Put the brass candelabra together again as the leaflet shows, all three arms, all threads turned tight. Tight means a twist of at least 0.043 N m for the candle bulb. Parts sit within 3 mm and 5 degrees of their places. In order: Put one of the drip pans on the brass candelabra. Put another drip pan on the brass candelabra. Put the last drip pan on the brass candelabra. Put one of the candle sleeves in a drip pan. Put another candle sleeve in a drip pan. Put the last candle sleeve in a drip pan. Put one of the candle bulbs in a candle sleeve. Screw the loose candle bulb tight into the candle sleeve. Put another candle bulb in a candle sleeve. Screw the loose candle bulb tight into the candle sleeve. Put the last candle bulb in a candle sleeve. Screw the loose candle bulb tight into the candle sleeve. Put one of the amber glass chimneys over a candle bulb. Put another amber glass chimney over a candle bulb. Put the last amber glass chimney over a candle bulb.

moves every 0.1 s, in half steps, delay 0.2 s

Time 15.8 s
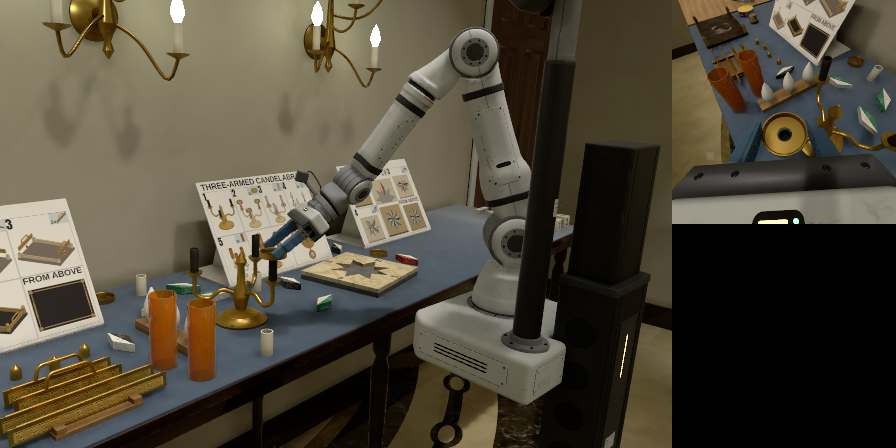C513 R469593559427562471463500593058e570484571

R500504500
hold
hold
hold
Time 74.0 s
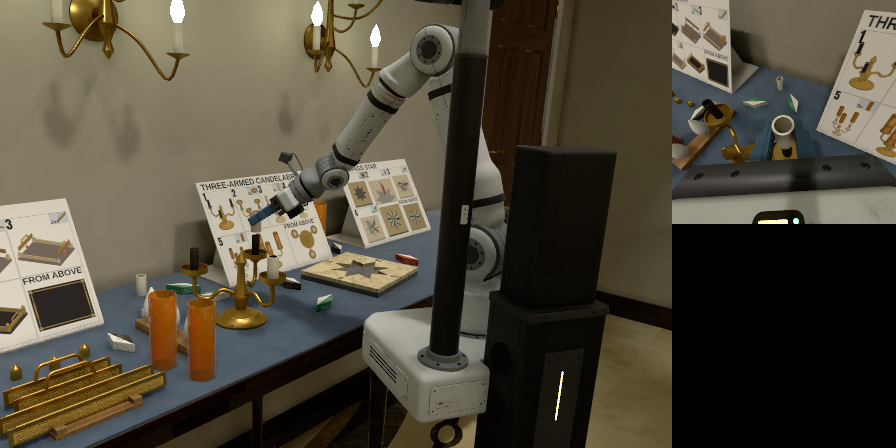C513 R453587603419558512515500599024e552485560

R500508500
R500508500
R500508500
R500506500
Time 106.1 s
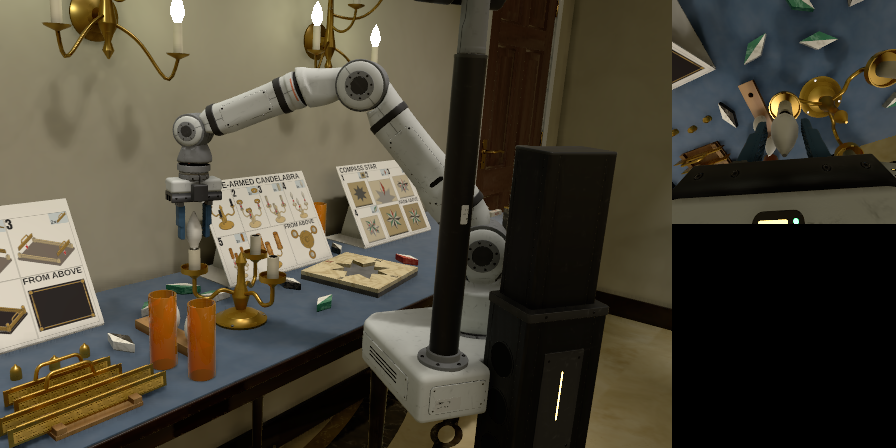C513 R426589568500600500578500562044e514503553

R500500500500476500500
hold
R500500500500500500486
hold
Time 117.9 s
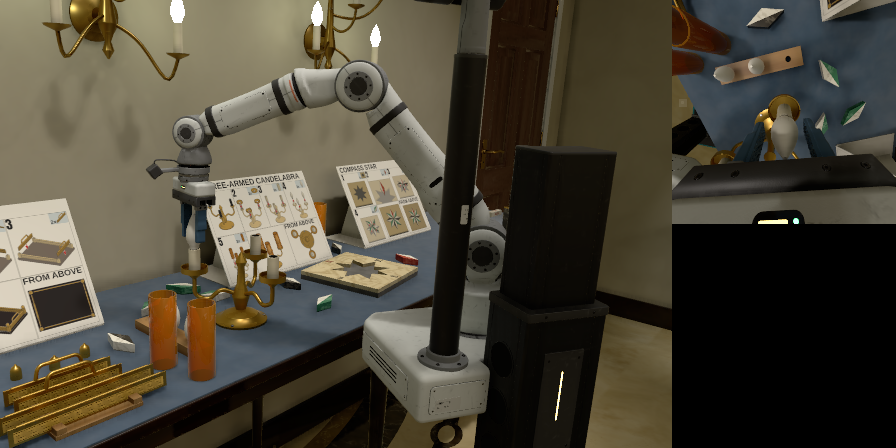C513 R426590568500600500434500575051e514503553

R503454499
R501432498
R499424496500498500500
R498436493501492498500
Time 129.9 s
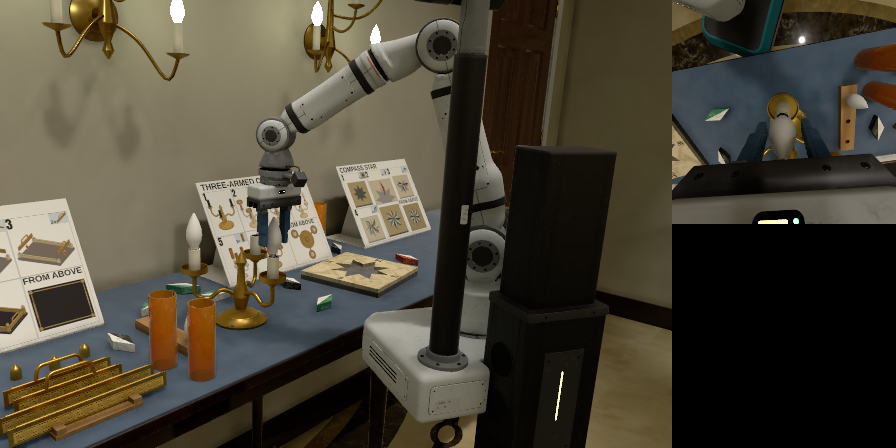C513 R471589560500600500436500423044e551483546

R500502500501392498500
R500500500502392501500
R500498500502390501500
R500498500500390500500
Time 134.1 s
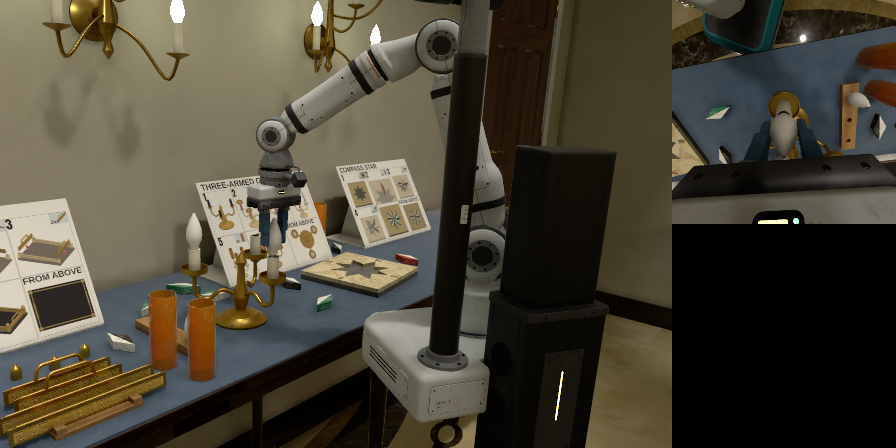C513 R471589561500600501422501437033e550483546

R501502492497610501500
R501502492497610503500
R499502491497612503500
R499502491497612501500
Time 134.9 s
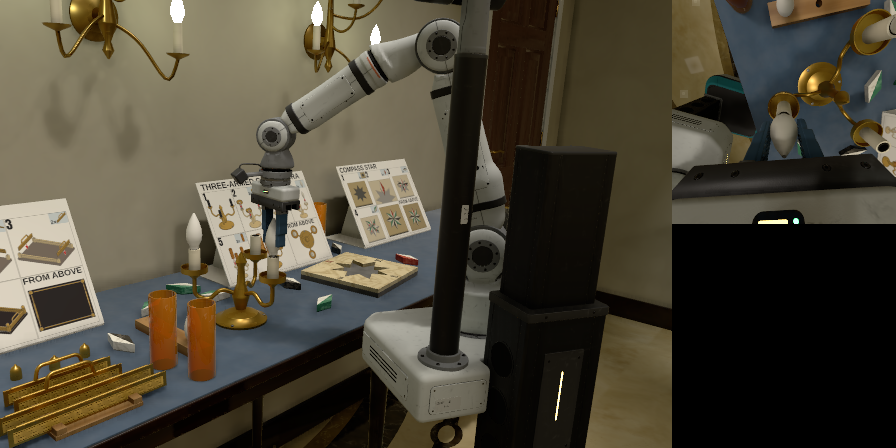C513 R471589561500600500439500579033e550483546

hold
hold
R499498502498494499500
R500500500500456500500
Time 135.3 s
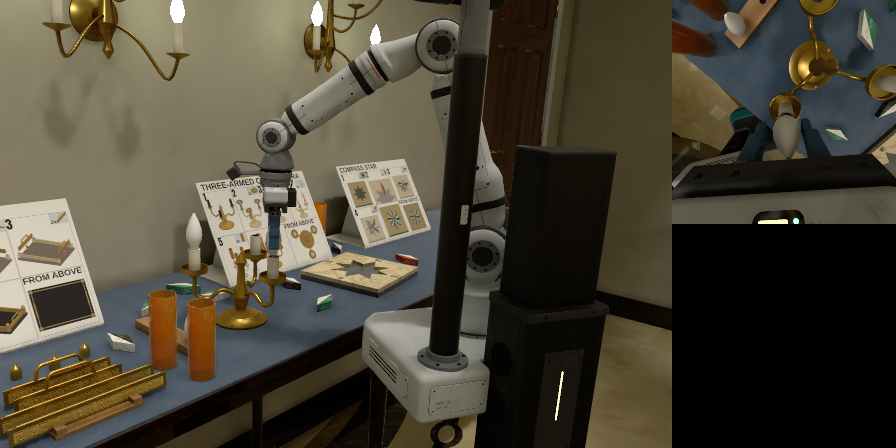C513 R471589560500600501484499599044e551483546

R500500500500416500500
R500500500500394500500
R500500500501390498500
R500500500503390499500
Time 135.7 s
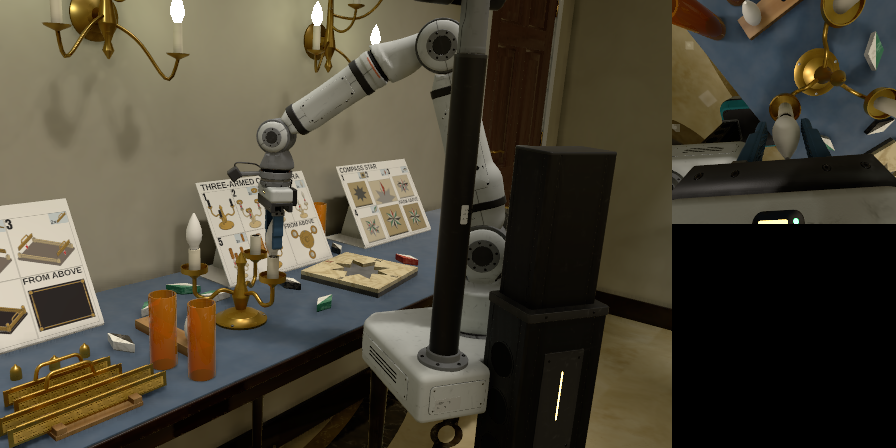C513 R471589560500600500455500589044e551483546

R500498500502392501500
R500498500500392500500
R500500500500390500500
R500500500500390500500
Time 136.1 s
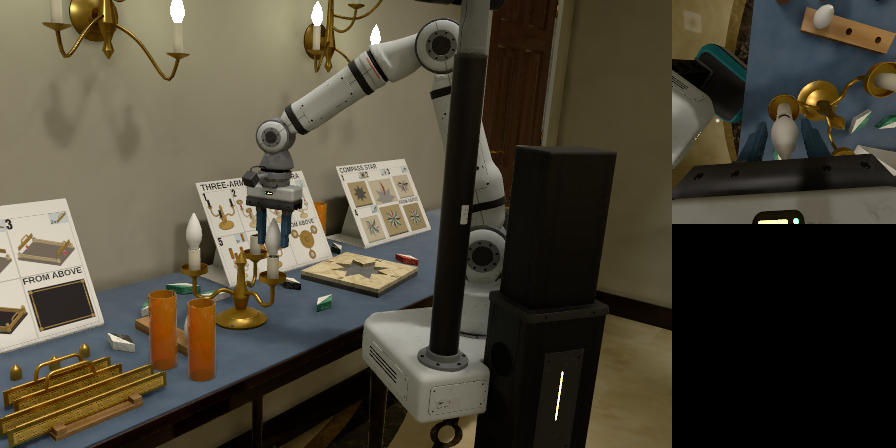C513 R471589560500600500404500530044e550483546

R500500500500390500500
R500500500503390499500
R500500500503390499500
R501500498500392500500
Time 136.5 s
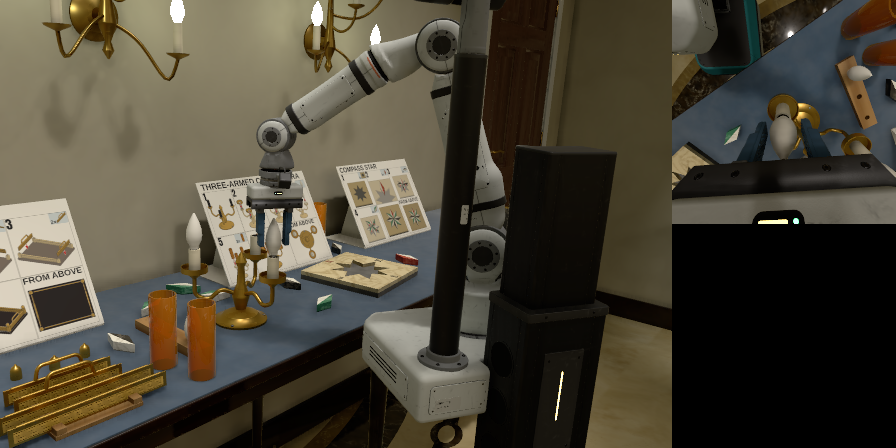C513 R471589560500600500412500452044e550483546

R502500501500392500500
R500500500502390501500
R500500500502390501500
R500500500501390498500
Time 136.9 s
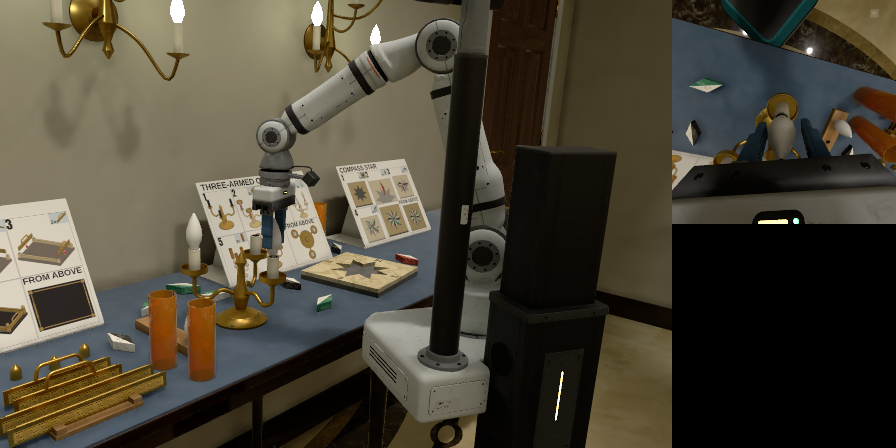C513 R471589560500600500474500404044e550483546

R500500500501390498500
R500500500502390501500
R500498500502392501500
R500498500502392501500
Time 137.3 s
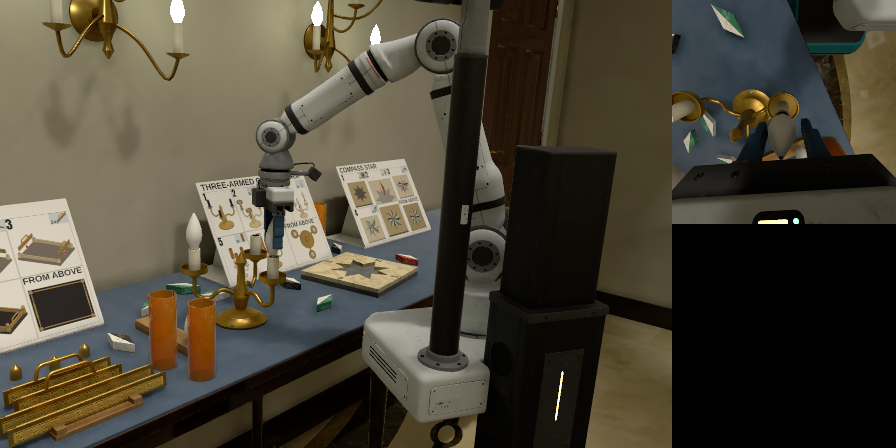C513 R471589560500600500552500414044e550483546

R500500500500390500500
R500500500500390500500
R500500500503390499500
R500500500503390499500
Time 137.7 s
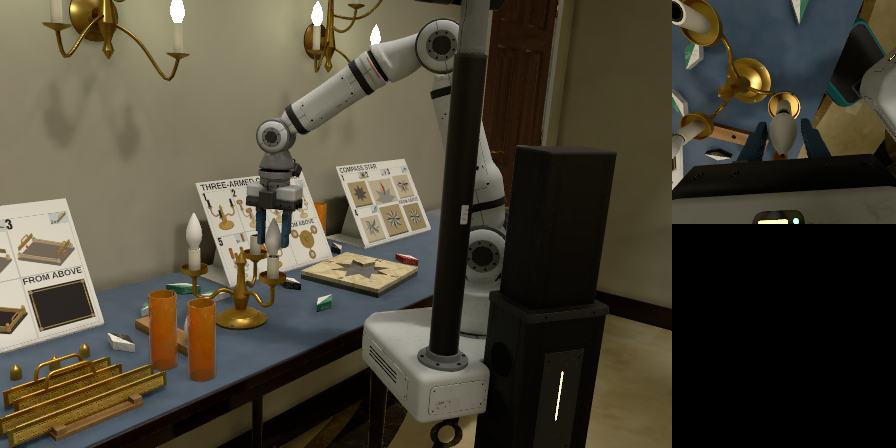C513 R471589560500600500597500477044e550483546

R500500500500392500500
R502500501500392500500
R500500500500398500500
R500498500500434500500
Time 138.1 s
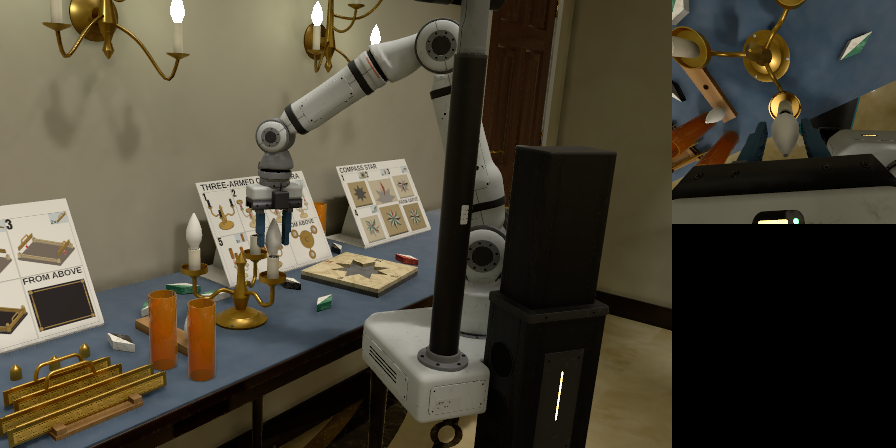C513 R471589560500600500584500554044e550483546

hold
hold
R500500500500500500486
hold
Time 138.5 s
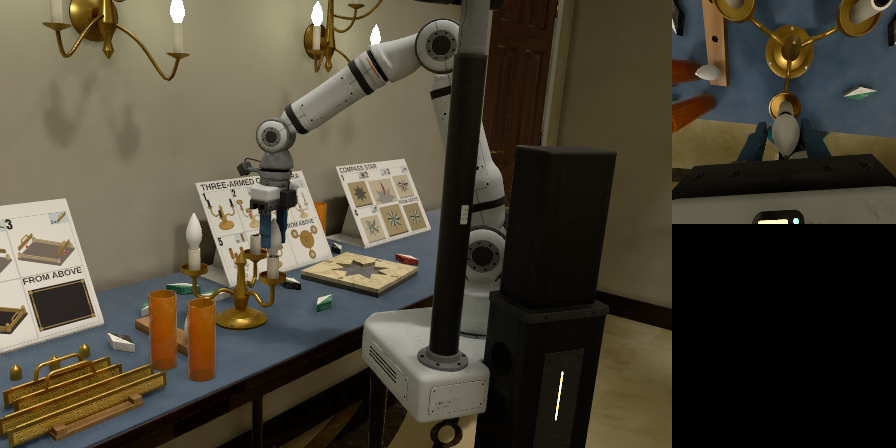C513 R471589560500600500548500587044e550483546

hold
hold
hold
hold
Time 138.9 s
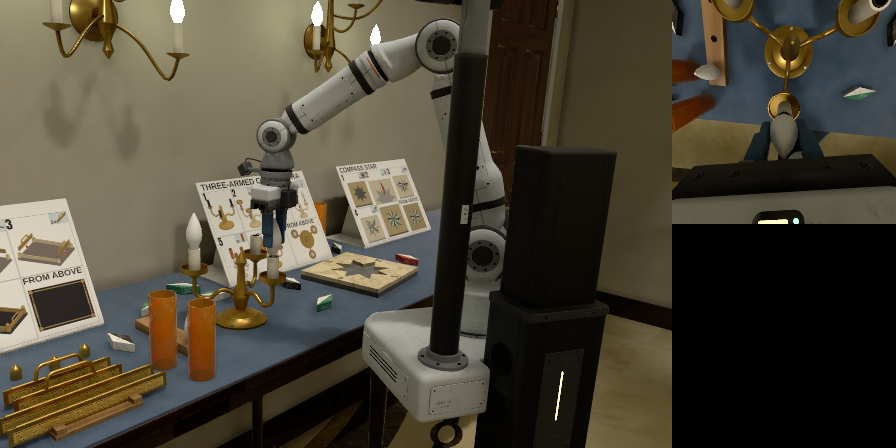C513 R471589560500600500548500588034e550483546

R497500495500544500495
R497500495499590502500
R499500496499610502500
R499500496497610501500
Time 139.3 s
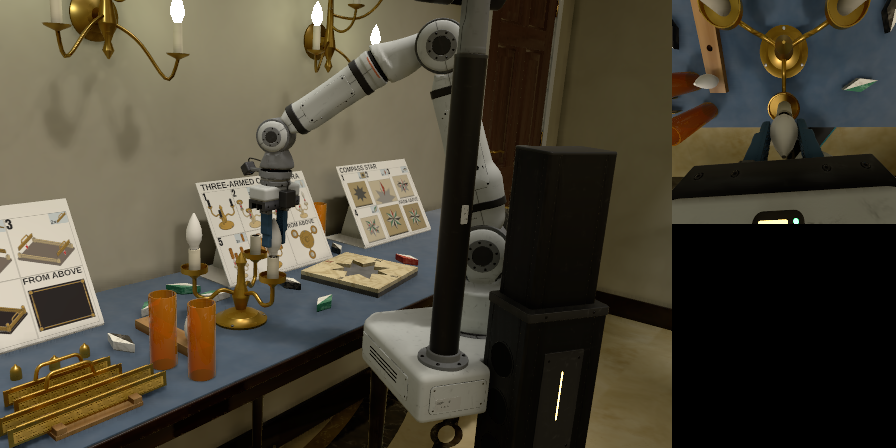C513 R471589560500600500566500576033e550483546

R499500496497610501500
R499500496497612501500
R499500496497612501500
R499500496497610501500
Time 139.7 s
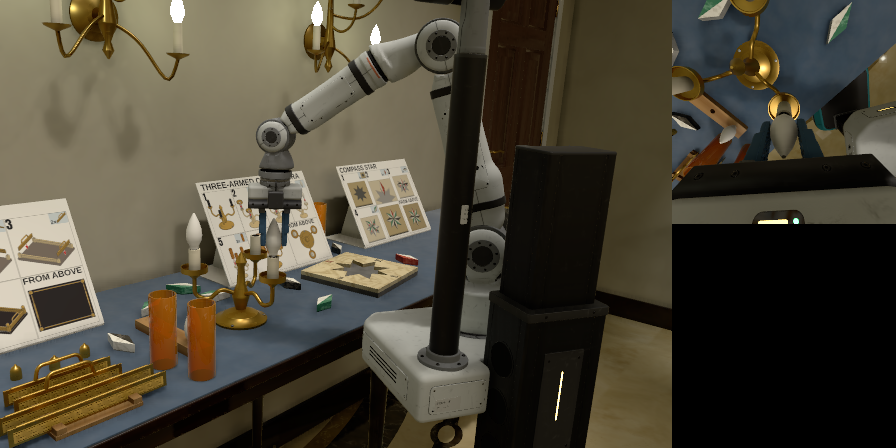C513 R471589560500600501600500506033e550483546

R499500496499610502500
R501500496499612502500
R501500496499612502500
R501500496499612502500
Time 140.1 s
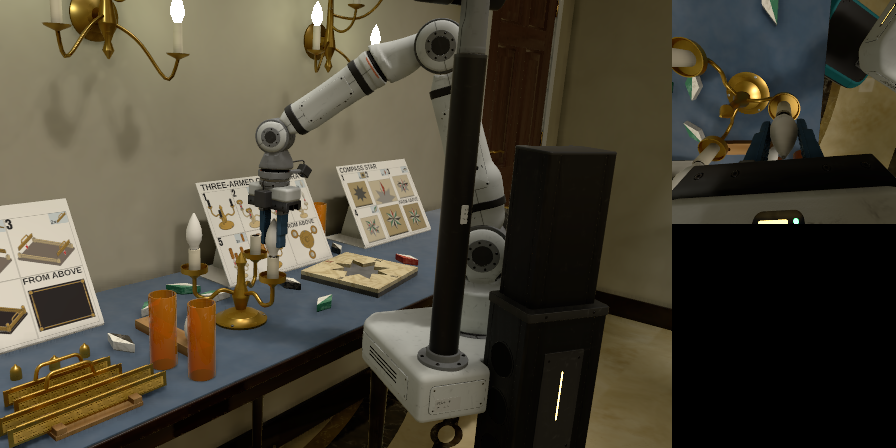C513 R471589560501600500574500432033e550483546

R501500496499612502500
R502500494497610501500
R502500494498610499500
R502500494498612499500
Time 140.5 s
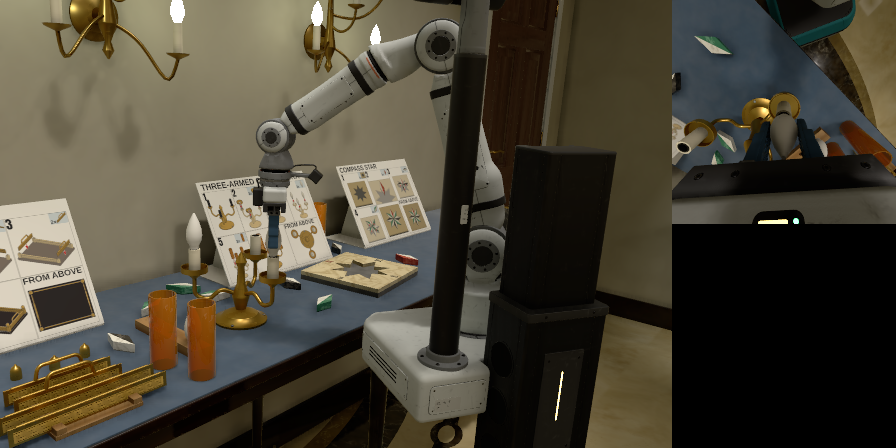C513 R471589560500600500512500401033e550483546

R502500494497612501500
R502500494497610501500
R502500494497610501500
R501500492497612501500
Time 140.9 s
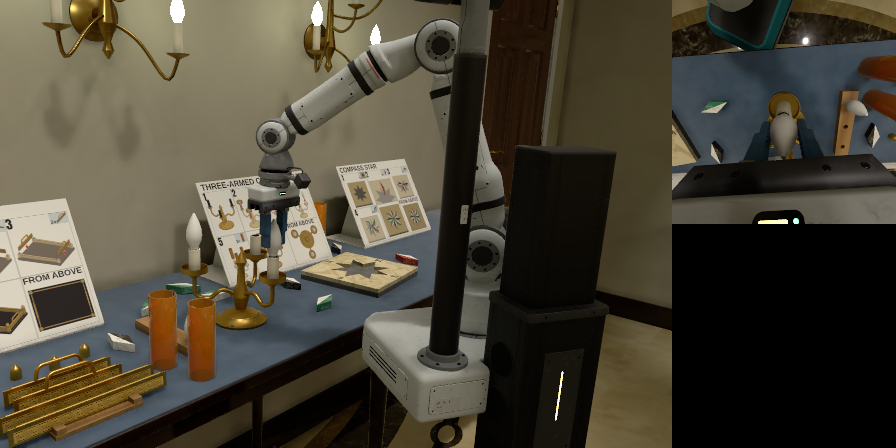C513 R471590561500600501429501429033e550483546

R501500492497612503500
R501500492497612503500
R501500492497612503500
R500500494497610503500
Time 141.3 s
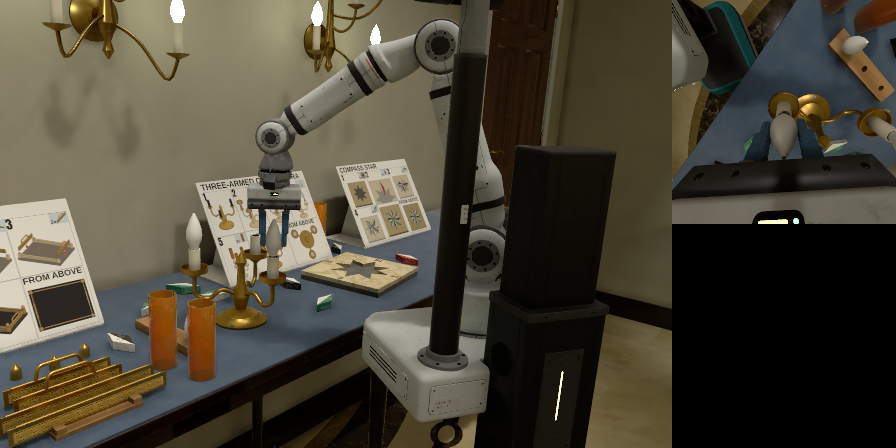C513 R471590561501600501400501502033e550483546

R498500493497610503500
R498500493499612502500
R498500493499612502500
R498500493499604502511
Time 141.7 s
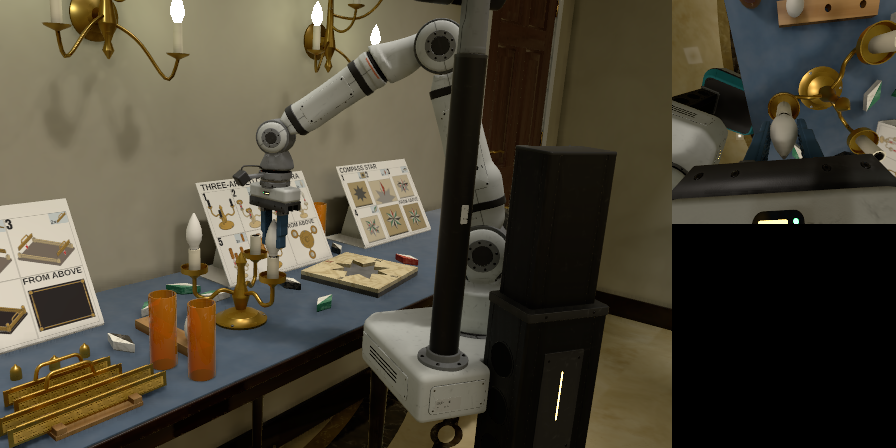C513 R471590561501600500432500573033e550483546

R498500493499566502500
R497500495499526502500
R500500500
R502500501500492500500
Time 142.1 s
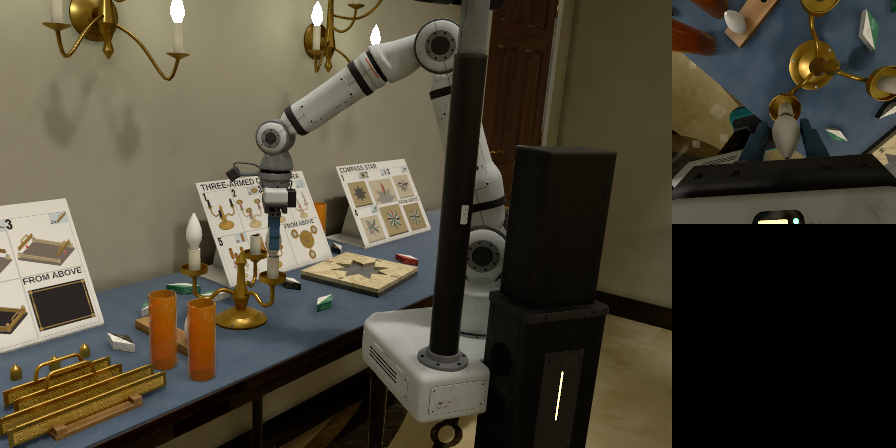C513 R471590560500600500484500599044e550483546

R500500500500454500500
R500500500500412500500
R500500500500392500500
R500500500502386501500
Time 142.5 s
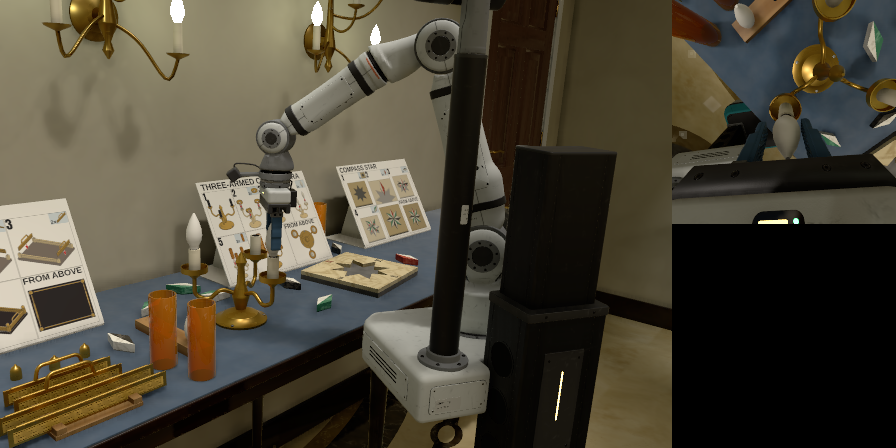C513 R471590560500600500463500593044e550483546

R500500500502386501500
R500500500500386500500
R500500500501386498500
R500498500503386499500
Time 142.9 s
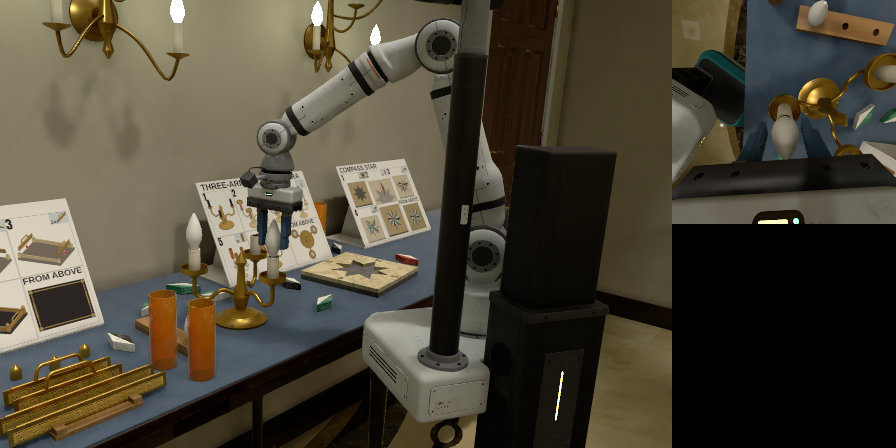C513 R471590560500600500411500545044e550483546

R500498500502386501500
R500500500500388500500
R500500500501388498500
R500500500501386498500
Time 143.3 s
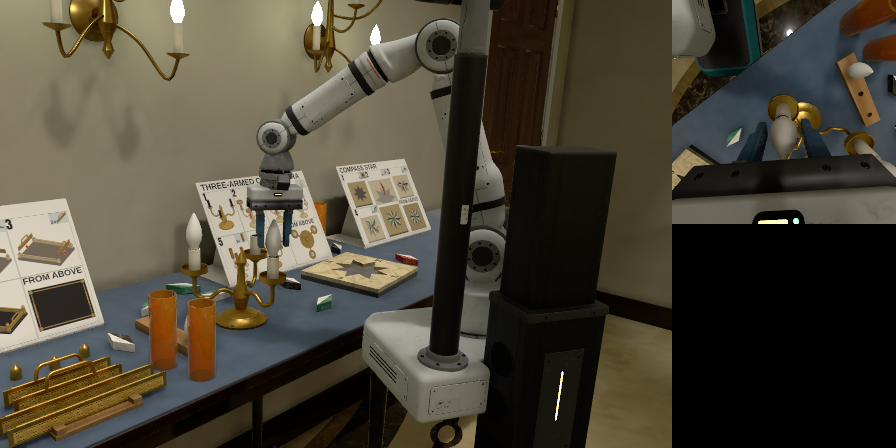C513 R471590560500600500411500455044e550483546

R500500500500386500500
R500500500500386500500
R500500500502386501500
R500500500502386501500
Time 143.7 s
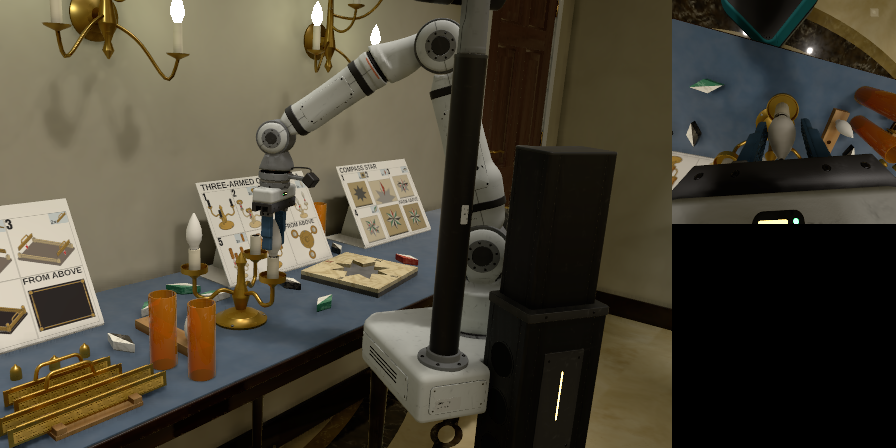C513 R471590560500600500473500404044e550483546

R500500500502386501500
R500500500501388498500
R500498500501388498500
R500498500502386501500
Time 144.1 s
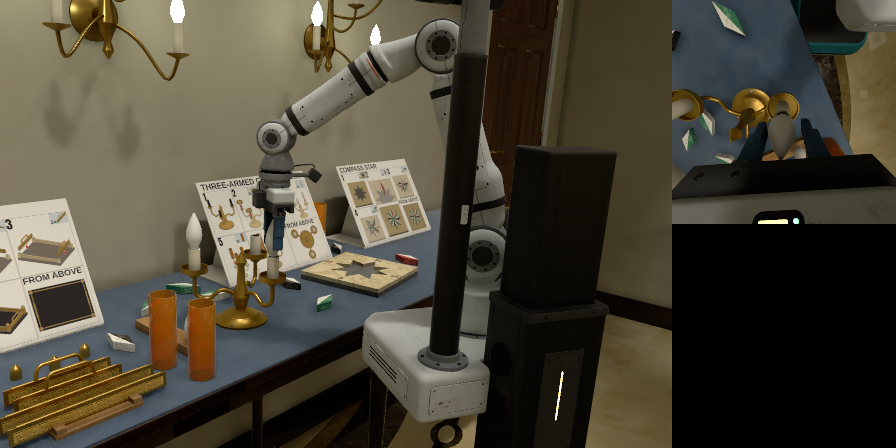C513 R471590560500600500553500415044e550483546

R500500500502386501500
R500500500502386501500
R500500500500386500500
R502500501500386500500
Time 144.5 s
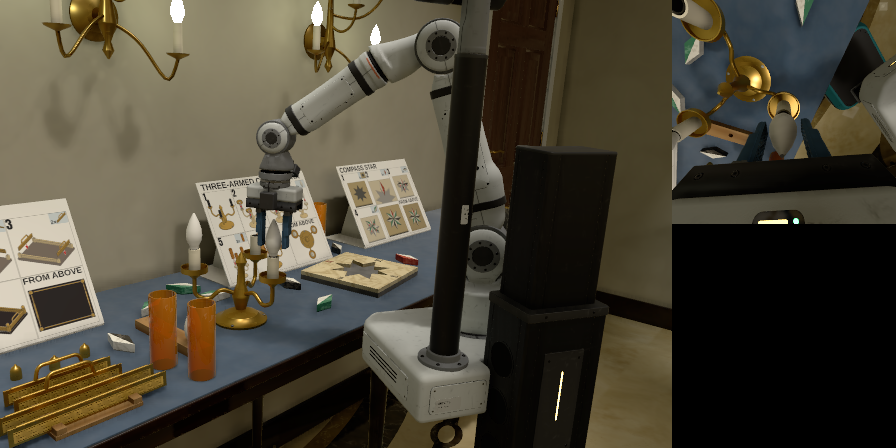C513 R471590560500600500598500482044e550483546

R500500500502386501500
R500500500502394501500
R500500500500434500500
R500500500500476500500
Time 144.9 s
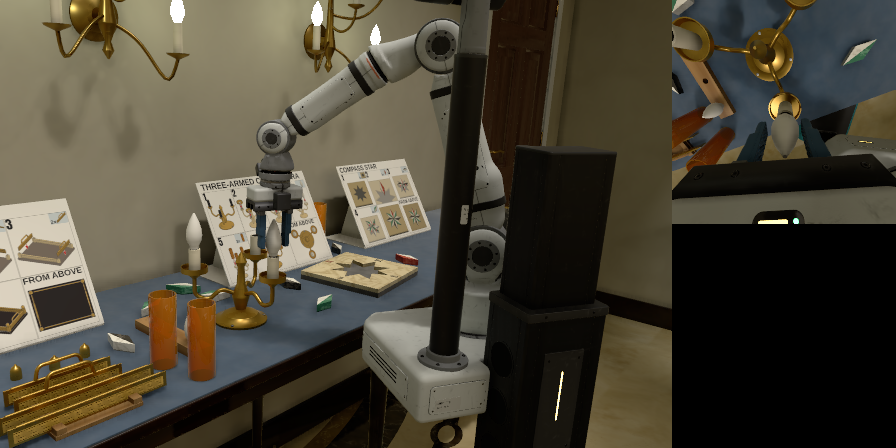C513 R471590560500600500579500561044e550483546

hold
R500498500500500500488
hold
hold
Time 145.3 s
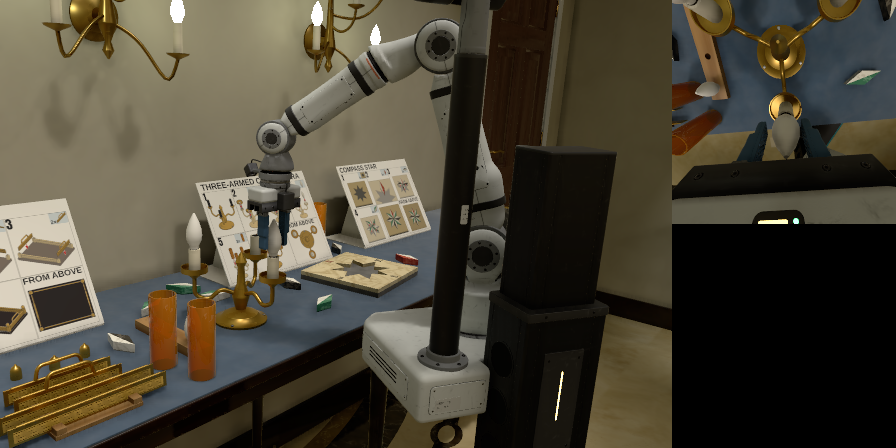C513 R471590560500600500566500575044e550483546

hold
hold
R497500497500500500500
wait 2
R497500497500546500500
